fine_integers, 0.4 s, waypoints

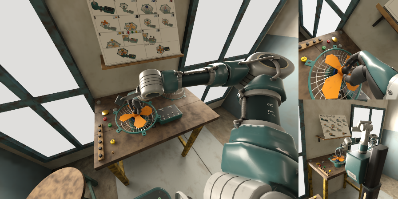R 411 -85 137, 0 0 -100, 96 28 0, 23, tips 13 27 124, 24 65 125, 6 64 126, -10 43 56, -22 41 52. Base. Head -21 43. Camera 70 -32 499, 71 -26 -66, -36 -93 -2
41057,-8517,13662,18778,25140,-16,2282,1342,2652,12427,2421,6505,12548,638,6363,12562,-1007,4320,5646,-2187,4114,5158,0,0,0,-3638,7587

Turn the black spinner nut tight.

40917,-8480,15467,18656,25168,147,3251,1430,2386,12427,2341,7077,12565,656,6978,12569,-1004,4116,6167,-2187,4015,5459,-7,-4,2,-3638,7587
